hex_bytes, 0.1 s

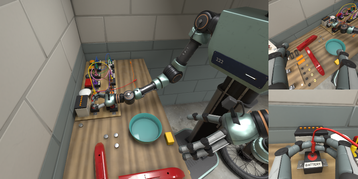R -251 622 564, -99 11 -6, -7 -6 100, 4, tips 0 -11 128, 12 9 129, -12 11 130. L 166 348 203, -76 61 22, 42 22 88, 126, tips 0 75 145, 12 -74 147, -12 -74 147. Base. Camera 710, 2 67 74, 100 -2 0

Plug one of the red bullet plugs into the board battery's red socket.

7E27F48068037EC813FFF800800800800800800800800800800800800800800800000800800800800800800800800800800800800
